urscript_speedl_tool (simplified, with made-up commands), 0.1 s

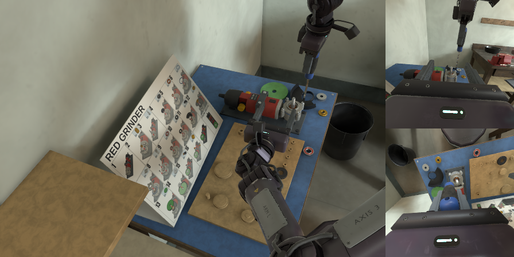R 265 668 796, -4 100 4, -53 1 -85, 33. L 154 706 658, 43 -1 90, 90 0 -43, 75. Base. Camera 898, -9 75 66, 99 12 0

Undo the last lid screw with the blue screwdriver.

right: speedl(in_tool([-0.003, 0.002, 0.010, -0.01, 0.00, -0.07]), a=5)
right: rq_move(254)
left: speedl(in_tool([0.000, 0.000, 0.000, 0.00, 0.00, 0.00]), a=5)
left: rq_move(80)
set_base([0.000, 0.000, 0.00])
